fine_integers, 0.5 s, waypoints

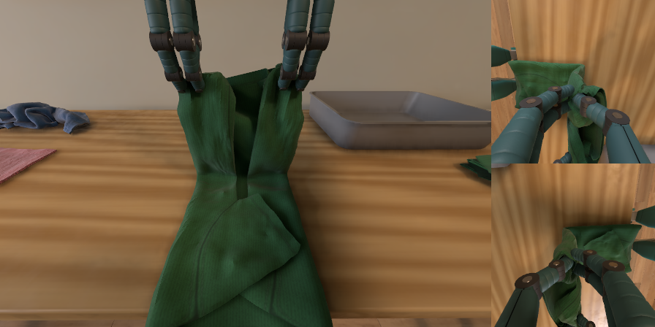R 447 -61 201, 1 0 -100, -100 0 -1, 0, tips 0 -9 146, 12 5 148, -12 6 147. L 445 73 200, -1 0 -100, 100 -1 -1, 0, tips 0 8 147, 12 -6 148, -12 -6 147. Base. Head 0 34. Camera 195 1 234, 82 0 -57, 0 -100 0
44699,-6131,20107,-22187,22101,-88,0,0,-853,14611,1152,453,14779,-1151,573,14672,44528,7291,19952,-22262,-22097,43,0,0,755,14655,1151,-637,14791,-1152,-582,14709,0,0,0,-11,6021

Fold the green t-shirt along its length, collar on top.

48604,-6334,20106,-22179,22088,-99,0,0,699,13860,1152,-858,14181,-1151,-504,14182,48456,7058,19971,-22295,-22121,-34,0,0,-871,13888,1151,754,14184,-1151,555,14160,-3694,129,0,-17,6019
